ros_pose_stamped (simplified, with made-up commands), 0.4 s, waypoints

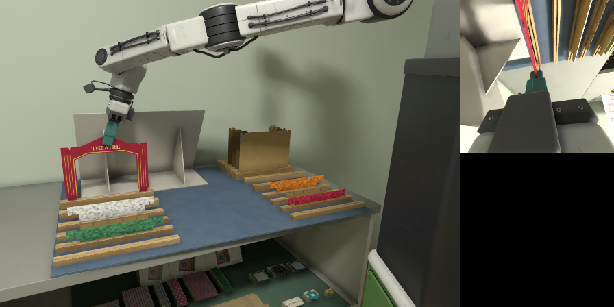R 428 702 199, -14 29 -95, -90 -44 0, 1. Base. Camera -505 316 427, 96 2 -26, 3 -100 3
pose: {position: {x: 0.4281, y: 0.7018, z: 0.1994}, orientation: {x: -0.835, y: 0.524, z: 0.140, w: 0.088}}
gripper: {position: 0.0011}
base: {forward: 0.0000, left: 0.0000, turn_left: 0.000}

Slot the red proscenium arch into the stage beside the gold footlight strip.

pose: {position: {x: 0.4281, y: 0.6996, z: 0.2438}, orientation: {x: -0.837, y: 0.521, z: 0.141, w: 0.088}}
gripper: {position: 0.0004}
